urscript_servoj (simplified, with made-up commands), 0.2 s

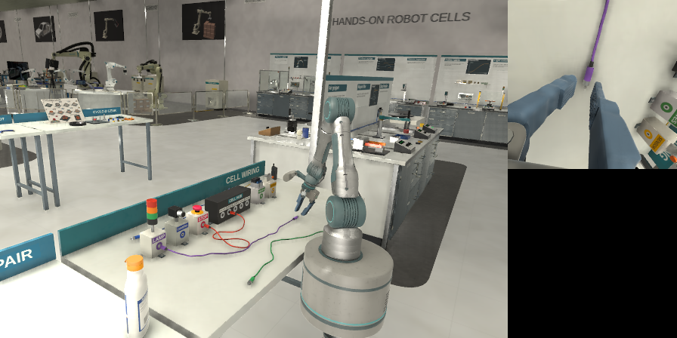R joints 59 20 132 47 19 5, 316 -357 51, 33 -9 -94, 90 -27 34, 27. Torso joints 227. Base. Camera -143 1298 736, 38 -88 -27, -91 -41 4
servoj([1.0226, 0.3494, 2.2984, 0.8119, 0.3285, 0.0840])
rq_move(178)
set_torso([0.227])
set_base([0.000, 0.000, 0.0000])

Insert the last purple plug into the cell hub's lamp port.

servoj([0.9823, 0.3802, 2.3138, 0.9168, 0.2879, 0.0030])
rq_move(197)
